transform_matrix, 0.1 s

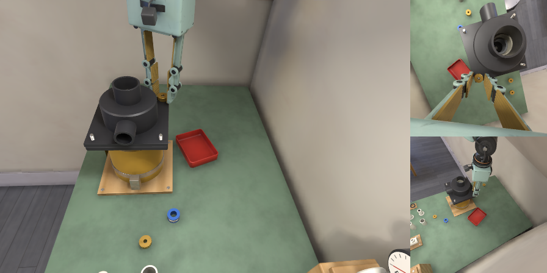R 779 -556 227, -3 2 -100, 41 91 1, 36. Camera 250 -584 581, 70 -14 -70, -10 -99 9
matrix: -0.910 0.414 -0.027 0.779 0.414 0.910 0.024 -0.556 0.035 0.011 -0.999 0.227; gripper: 0.036

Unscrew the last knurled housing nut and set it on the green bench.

gripper: 0.000
